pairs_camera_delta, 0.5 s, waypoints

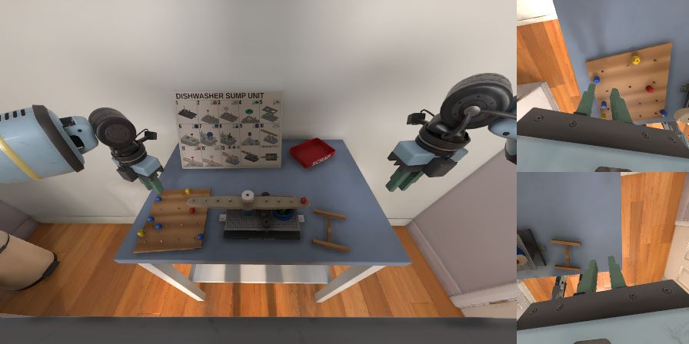R 342 33 423, 0 70 72, 99 -8 8, 21. L -318 47 527, 0 70 72, 93 27 -26, 28. Base. Head 0 46. Camera 489, 0 -69 -72

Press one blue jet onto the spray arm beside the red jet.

R: position x=+0 y=+0 z=+0 | L: position x=-14 y=+12 z=+15 rotation rx=+0.0 ry=-1.4 rz=-1.4 | base forward=+0 left=+0 turn_left=+0.0 | head pan=-0.1 tilt=-0.1
